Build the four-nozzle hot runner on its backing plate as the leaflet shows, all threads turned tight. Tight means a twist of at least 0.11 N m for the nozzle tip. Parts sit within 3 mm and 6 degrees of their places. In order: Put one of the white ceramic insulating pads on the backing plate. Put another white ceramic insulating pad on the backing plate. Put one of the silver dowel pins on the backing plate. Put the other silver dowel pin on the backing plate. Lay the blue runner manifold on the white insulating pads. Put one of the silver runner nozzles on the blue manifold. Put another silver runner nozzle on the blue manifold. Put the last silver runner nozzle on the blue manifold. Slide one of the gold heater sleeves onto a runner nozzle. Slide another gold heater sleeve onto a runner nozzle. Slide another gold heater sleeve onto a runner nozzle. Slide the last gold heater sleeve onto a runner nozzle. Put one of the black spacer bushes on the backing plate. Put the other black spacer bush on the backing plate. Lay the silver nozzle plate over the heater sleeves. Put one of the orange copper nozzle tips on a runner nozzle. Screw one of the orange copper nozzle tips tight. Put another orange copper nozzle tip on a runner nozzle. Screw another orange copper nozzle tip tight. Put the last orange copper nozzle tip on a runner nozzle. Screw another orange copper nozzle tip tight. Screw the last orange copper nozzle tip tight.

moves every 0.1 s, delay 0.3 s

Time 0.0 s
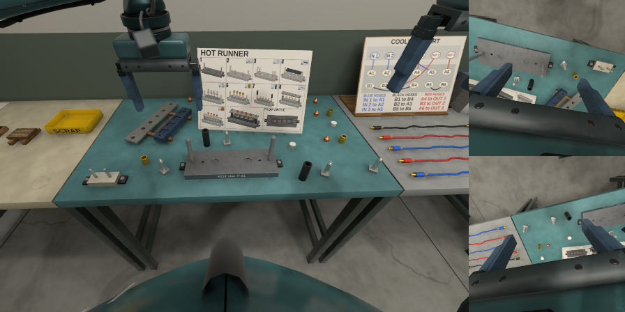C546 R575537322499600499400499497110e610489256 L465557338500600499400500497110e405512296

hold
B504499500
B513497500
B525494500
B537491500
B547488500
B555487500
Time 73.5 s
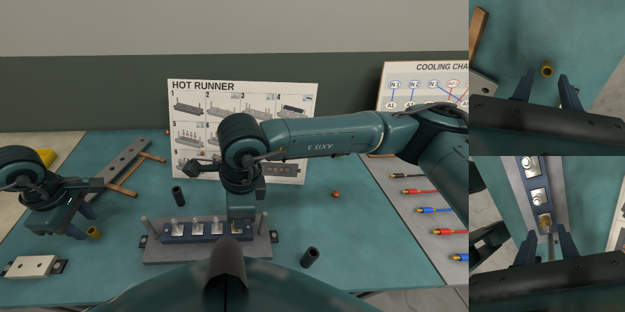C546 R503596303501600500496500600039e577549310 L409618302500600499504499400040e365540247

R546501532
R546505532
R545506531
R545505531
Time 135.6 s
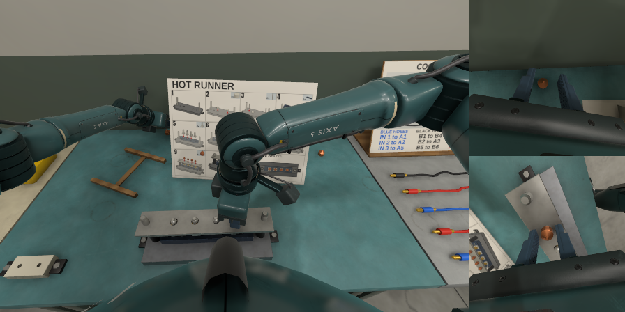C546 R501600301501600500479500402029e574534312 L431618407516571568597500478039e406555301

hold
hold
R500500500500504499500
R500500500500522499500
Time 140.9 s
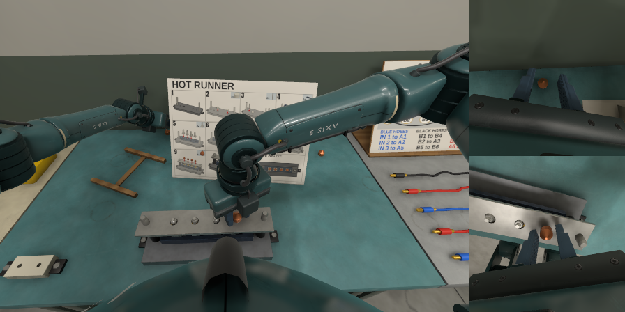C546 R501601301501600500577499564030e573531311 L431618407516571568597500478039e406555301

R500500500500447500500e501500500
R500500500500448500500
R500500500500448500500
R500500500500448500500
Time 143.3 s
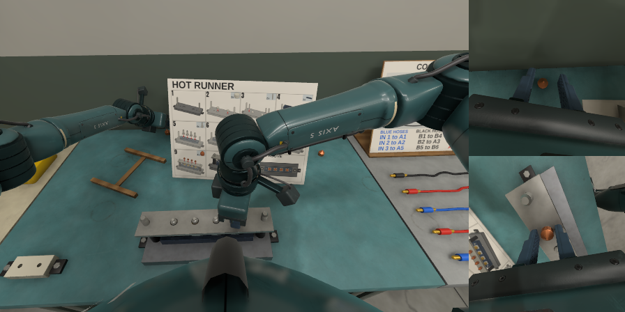C546 R501601301501600500479500402020e574534312 L431618407516571568597500478039e406555301

R500500500500523500500
R500500500499542500500
R500500500499551500500e500499500
R500500500500554500500
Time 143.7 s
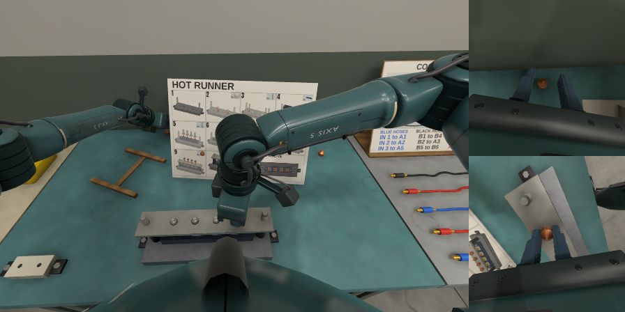C546 R501601301501600500473501404019e574534312 L431618407516571568597500478039e406555301

R500500500500554500500
R500500500500554500500e500498500
R500500500500554500500
R500500500500554500500
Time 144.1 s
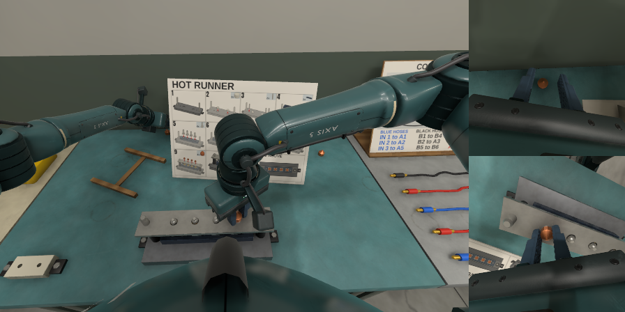C546 R501601301501600500409501458019e573534312 L431618407516571568597500478039e406555301

R500500500500553500500e501499500
R500500500500553500500
R500500500500554500500e501497500
R500500500500554500500
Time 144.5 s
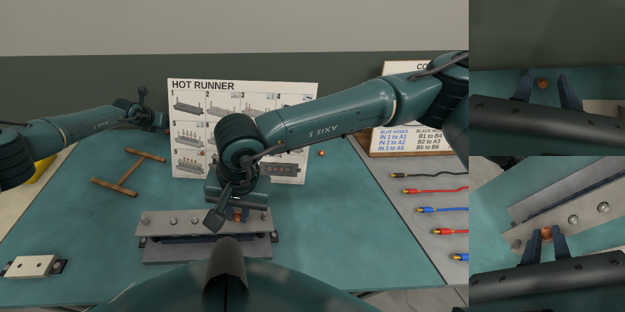C546 R501601301501600500407502536019e573533312 L431618407516571568597500478039e406555301

R500500500500553500500
R500500500500554500500e500498500
R500500500500554500500
R500500500500554500500
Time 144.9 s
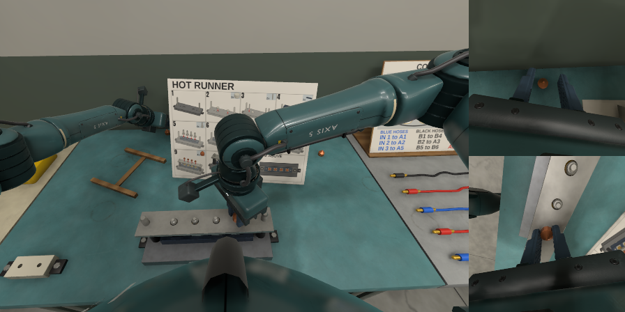C546 R501601301501600499462501592019e573533312 L431618407516571568597500478039e406555301

R500500500500554500500e498496499
R501500500500553500500
R501500500500554499500
R500501500500552499500
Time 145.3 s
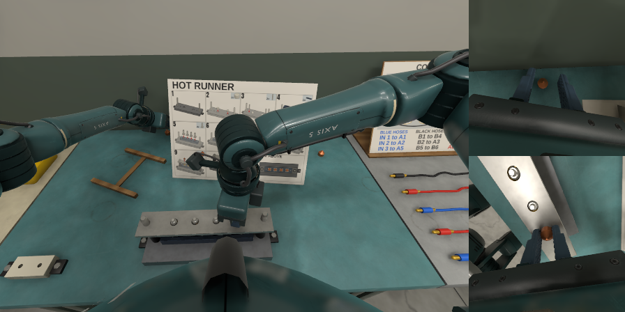C546 R500601301501600499540500592019e573531311 L431618407516571568597500478039e406555301

R500501500500542500500
R500500500500532500500
R500500500500528500500
R500500500500527500500
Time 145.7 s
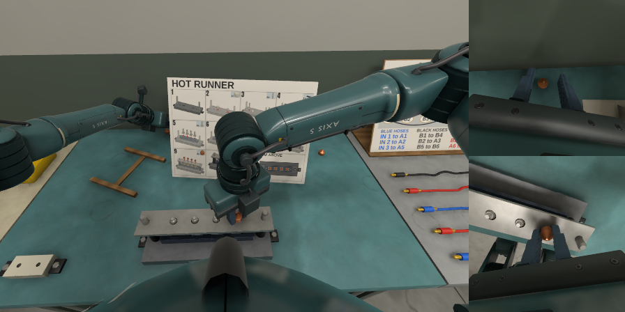C546 R501600301501600499591500541019e573530311 L431617407516571568597500478039e406554301

R500500500500527500500e499496500
R500500500500525500500
R500500500500516500500
hold
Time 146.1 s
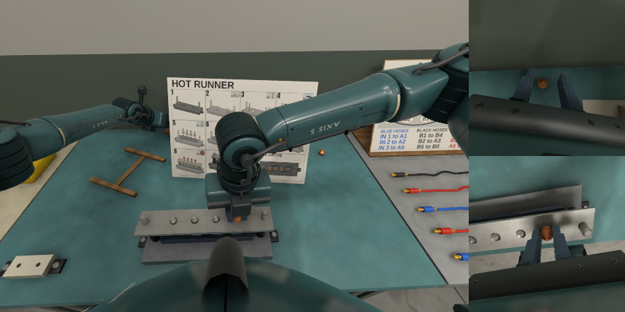C546 R501600301501600500600499502019e573530311 L431617407516571568597500478039e406555300

hold
R500500500500501500510
hold
hold
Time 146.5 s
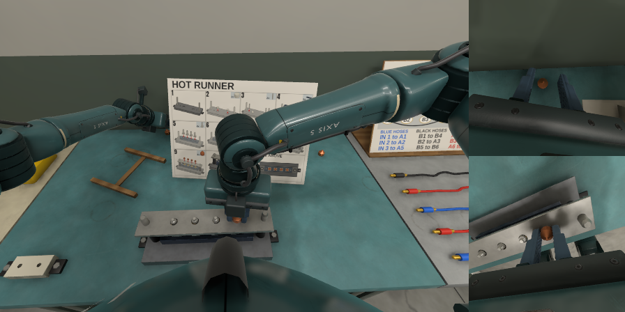C546 R501601301501600500599499488020e573530311 L431618407516571568597500478039e406555301

hold
R500498501
R501485501500499500500
R504471502500498500509
R516470511500497500500
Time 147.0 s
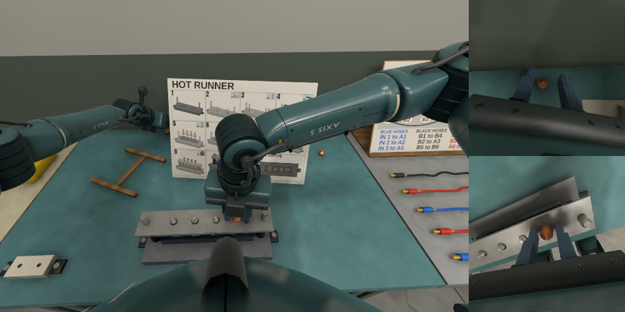C546 R501601301501600500599499487030e573530311 L431618407516571568597500478039e406555301

R530478521500496500500
R540492527500495500500
R543504529500495500500
R544511530500495500500
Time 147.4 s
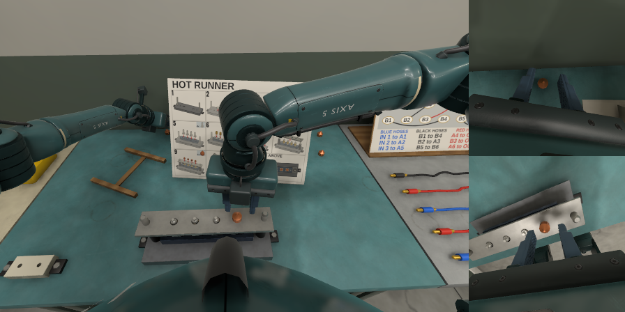C546 R504591303501600500599499490039e577525310 L431618408516571568597500478039e406555301

R544512530501495500500
R543513529501495499500
R543513530500495499500
R543513530500494499500e522506483
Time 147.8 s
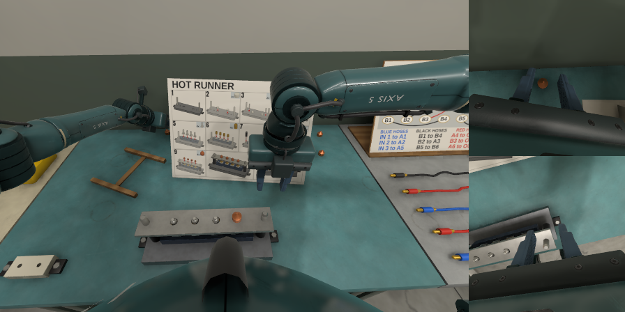C546 R521591315500600499600500497039e595528302 L431618407516571568597500478039e406555301

R544513529500494500500e520505483
R543512530501495500500
R543513529501495499500
R543513529500495499500 L500500500
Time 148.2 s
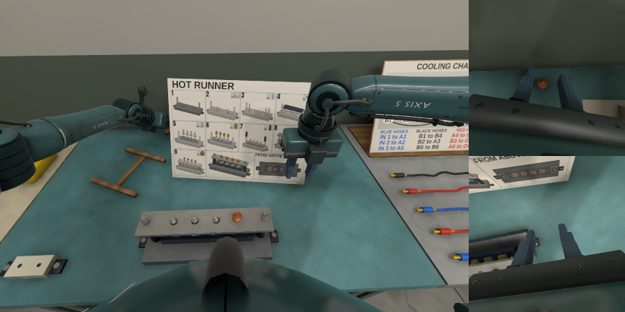C546 R543597329500600499600500507039e609532292 L431618407516571568597500478039e406555300

R543512530500495500500
R541512532501495500500
R539513534501495500500
R531512539500494499500
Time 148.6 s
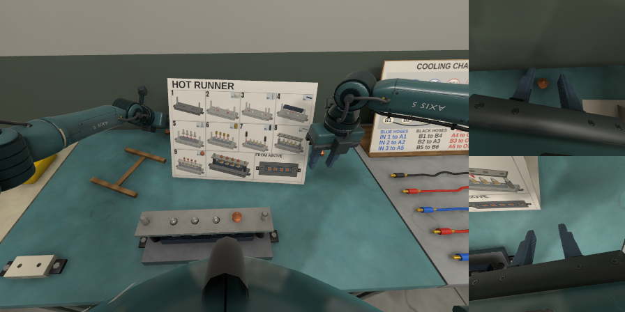C546 R562603342499600499599501514039e613536288 L431618407516571568597500478039e406555301

R523512544500494499500
R509513548500495500500
R499515547500495500500
R494519535501495499500
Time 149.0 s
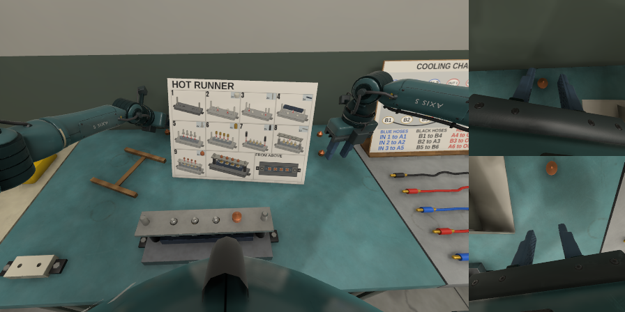C546 R577608358499600499598501522039e608540294 L431618407516571568597500478039e406555301

R495522520501497499500
R497514509501498500500
R498505503
hold
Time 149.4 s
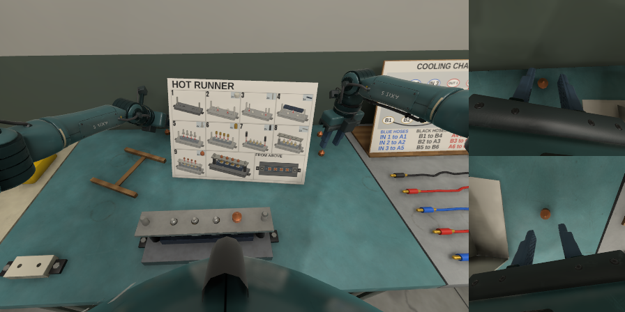C546 R578615375499600499596501528039e593546304 L431618407516571568597500478039e406555300

hold
R500510500
R500520501
R500522501
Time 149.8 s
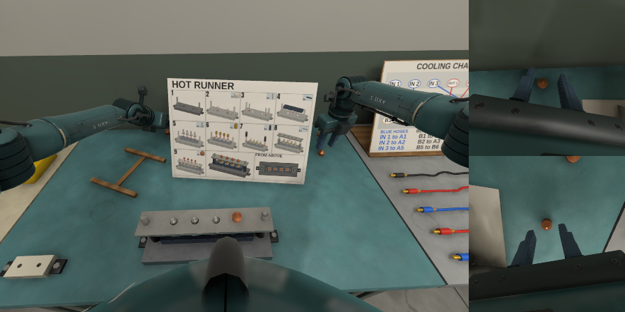C546 R577618376499600500595501530039e592547305 L431618407516571568597500478039e406555301

R499516500
R499508500
hold
R500500500
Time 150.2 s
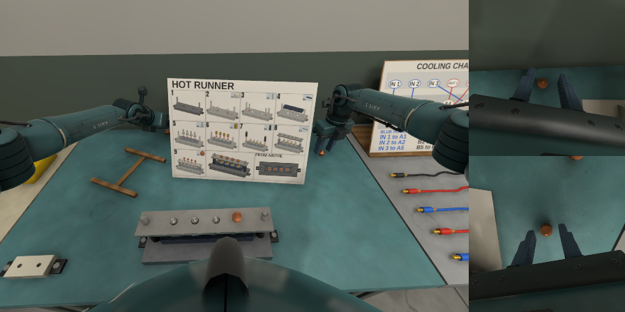C546 R577625377499600500596501530039e589551305 L431618407516571568597500478039e406555300

R500500500500500500461
hold
hold
hold
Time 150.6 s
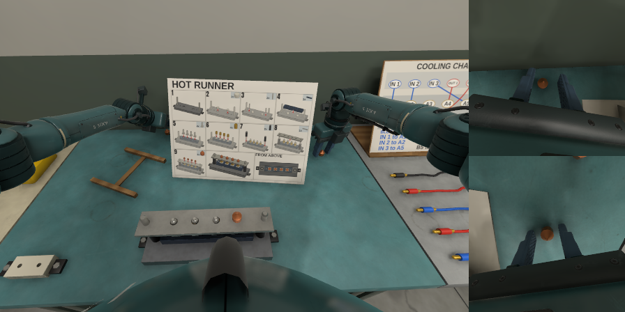C546 R577626377499600500596501530036e589552305 L431618407516571568597500478039e406555301

hold
hold
R500497500
R500484500500497500500
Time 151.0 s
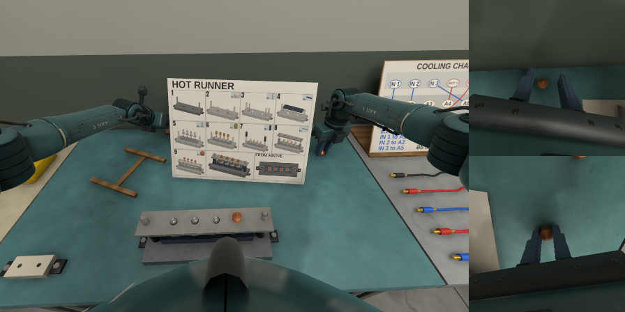C546 R577626377499600500596501530019e589552305 L431618407516571568597500478039e406555301

R501468500500494500500
R500456500500490500500
R500450500500486500500
R500447499500484500500e507471497 Le500499500
R498447497500484500500
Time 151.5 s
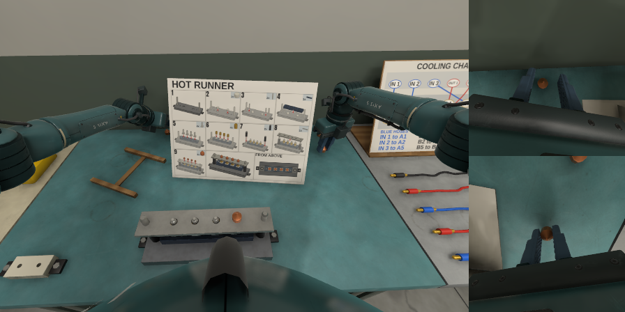C546 R577620377499600500594501534019e591548305 L431618407516571568597500478039e406555300

R495450488500484500500
R490458478500484500500
R483476468500484500500
R474493461499484500500
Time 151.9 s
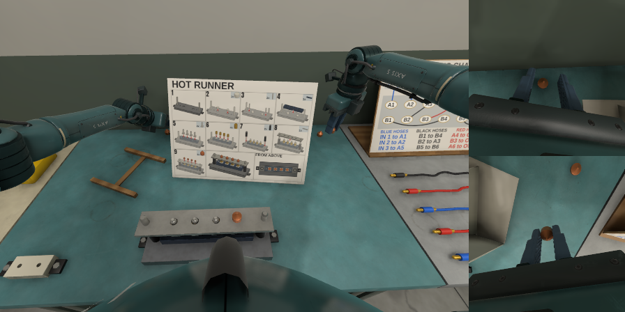C546 R577594375499600500582500557019e597534302 L431618407516571568597500478039e406554301

R466502460499484500500
R460504464499485500500
R456504467500485500500
R455504470500484500500
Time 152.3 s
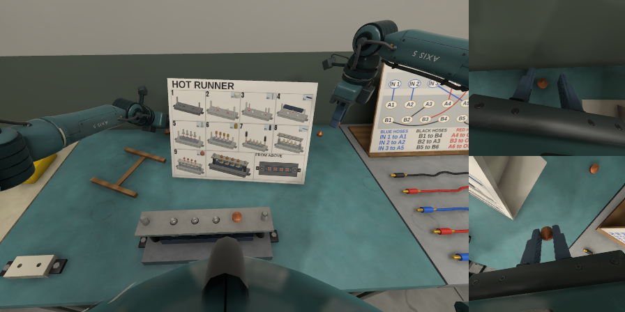C546 R568586361500600500566500575019e605530295 L431618407516571568597500478039e406554301

R455504470499484501500e491498507
R455504471499484501500e486495510
R455504471500484500500e483496512
R454504471500484500500
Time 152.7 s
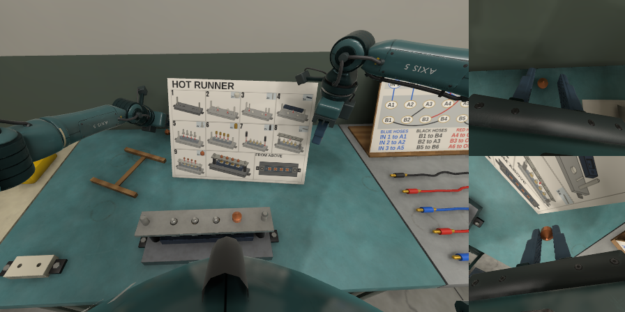C546 R549587347501600500546499589019e604530296 L431618407516571568597500478039e406554301

R454504471500484500500
R456504471499484500500
R456503471499485501500
R455503471500484501500
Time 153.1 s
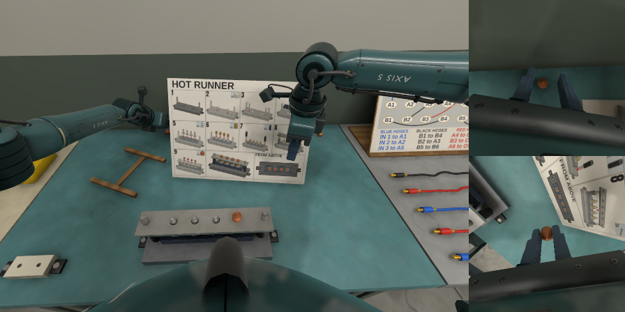C546 R530589334501600500524499597019e595529302 L431618407516571568597500478039e406554301

R455503471500484500500
R455503471500484500500
R456504471499484500500
R456504471499484500500e457499509
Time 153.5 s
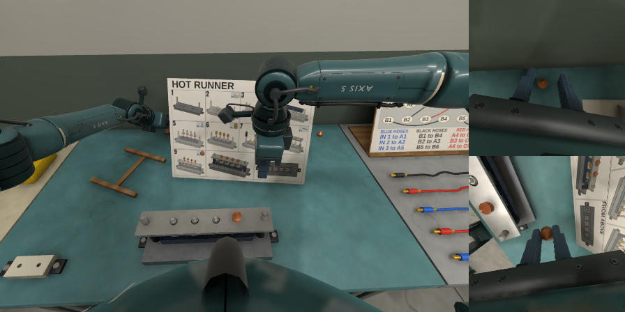C546 R510591321501600500500500600019e581529309 L431618407516571568597500478039e406554301

R456504471500485501500
R458505472500485501500
R467508478500487500500
R477510485500491500500
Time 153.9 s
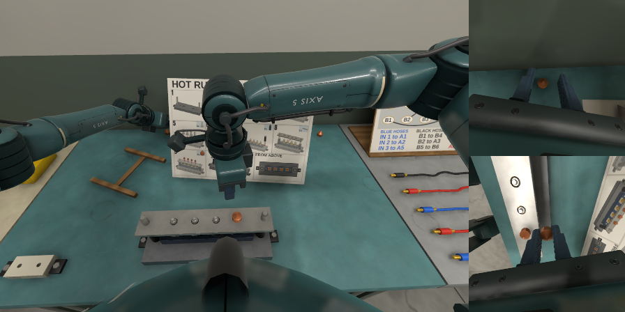C546 R493592310502600499478501598019e567529312 L431618407516571568597500478039e406554301

R488507492
R496503498500499501500
hold
hold
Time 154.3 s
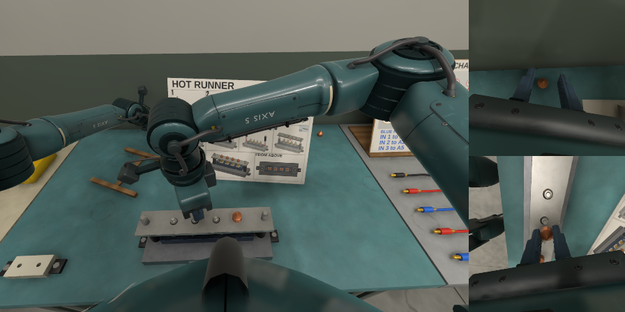C546 R478596300502600500460501592019e550531313 L431618407516571568597500478039e406554301

R500502500500500499500 L499511500
R500504500 L499521501
R500506500 L500522501
R500506500 L500515501501500500461
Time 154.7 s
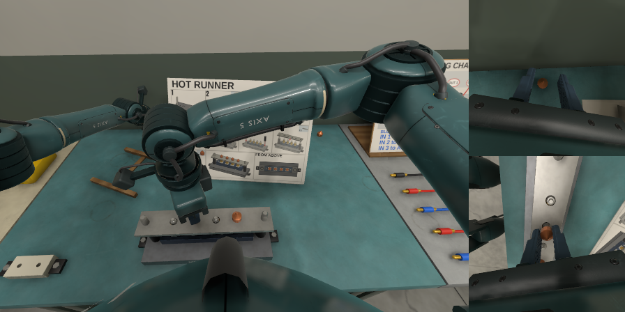C546 R478596300501600500460500591019e550531313 L431618408516571568597500478039e407555301

R500505500 L500508500
R500505500 L500503500
hold
hold
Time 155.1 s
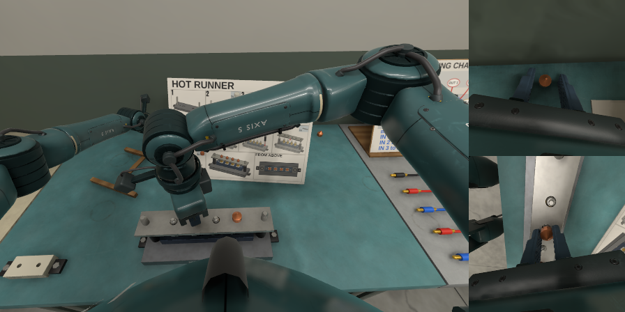C546 R478599300502600500460501591019e549533313 L431626408516571569597500478034e410560301

hold
R500501500500520500500
R500501500500541500500
R500501500500549500500
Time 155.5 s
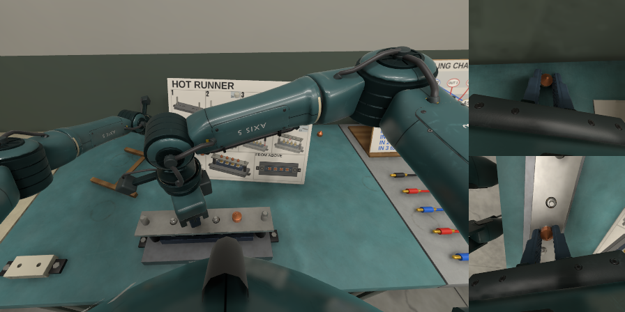C546 R478600300502600500460501591019e549533313 L431626408516571569597500478020e410560301

R500501500500549500500
R500501500500550500500e498493499
R500501500500550500500
R500501500501549500500
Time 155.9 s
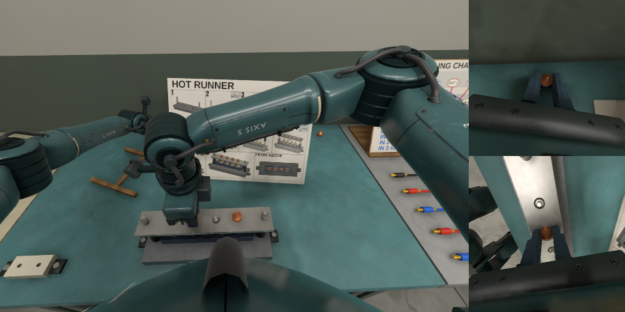C546 R478600300502600500506500600019e549533313 L431626408516571569597500478020e410560301

R500501500501549500500
R500501500500549500500
R500501500500549500500
R500501500500550500500
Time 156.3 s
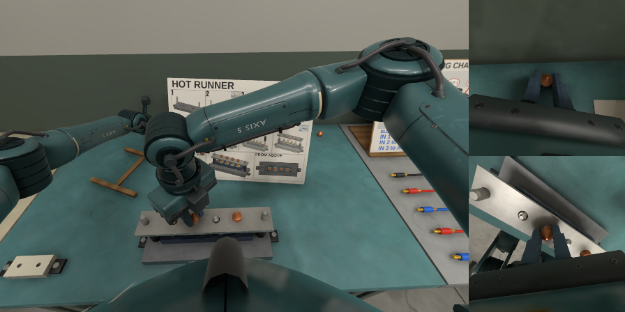C546 R478600300502600500572499570019e549530313 L431626408516571569597500478020e410560301

R500501500500550500500
R500501500500549500500
R500501500501549500500
R500501500501549500500
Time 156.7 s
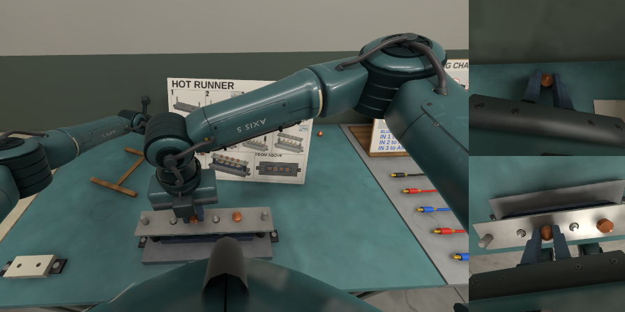C546 R478600300502600500600498494019e549529313 L431626408516571569597500478020e410560301

R500501500500546500500
R500501500500529500500
hold
hold
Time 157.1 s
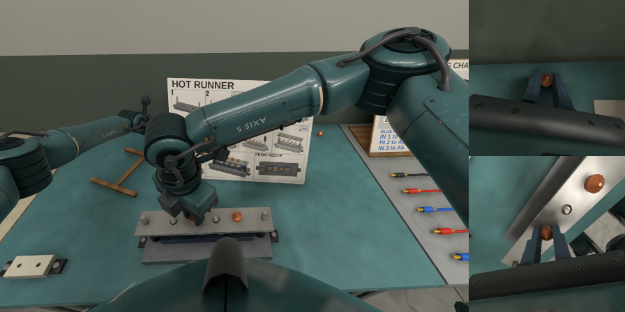C546 R478600300502600500570499429019e548527313 L431626408516571569597500478020e410560301

hold
R500501500500500500510
hold
hold
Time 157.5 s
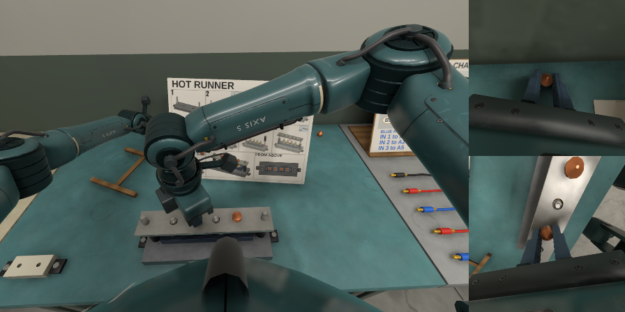C546 R478600300502600500557499418019e548527313 L431626408516571569597500478020e410560301

hold
R500500500500488500500
R500500500500467500500
R500500500500452500500
